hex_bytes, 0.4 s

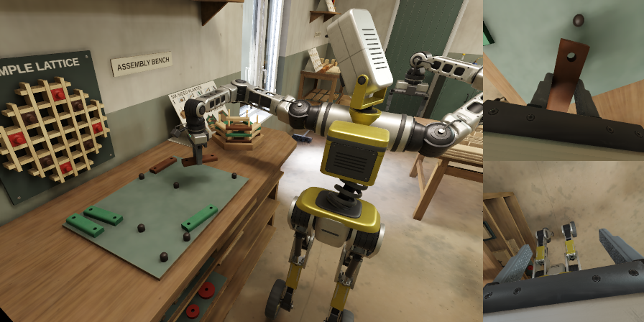R 713 337 1081, 0 100 0, 89 0 -46, 110. L -158 503 894, 0 100 0, -44 0 90, 35. Base. Camera 632, 2 49 87, 100 -3 0

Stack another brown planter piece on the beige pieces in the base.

800800800800800800000540C686C98067EFF34C39800800800
